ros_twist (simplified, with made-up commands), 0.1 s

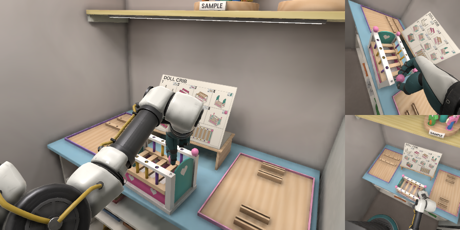R 511 -398 222, 1 0 -100, 86 52 1, 18, tips 15 28 124, 24 61 125, 6 62 126, -10 43 56, -22 42 51. Base. Camera 14 -633 601, 83 40 -40, 45 -89 3

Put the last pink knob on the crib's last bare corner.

twist: {linear: {x: -0.007, y: 0.007, z: -0.062}, angular: {x: 0.02, y: 0.02, z: 0.09}}
gripper: {position: 0.003}
thumb: {thumb_x: 0.000, thumb_y: 0.000, thumb_z: 0.000}
index: {index_x: 0.000, index_y: 0.000, index_z: 0.000}
middle: {middle_x: 0.000, middle_y: 0.000, middle_z: 0.000}
ring: {ring_x: 0.000, ring_y: 0.000, ring_z: 0.000}
little: {little_x: 0.000, little_y: 0.000, little_z: 0.000}
cmd_vel: {linear: {x: 0.000, y: 0.000}, angular: {z: 0.00}}
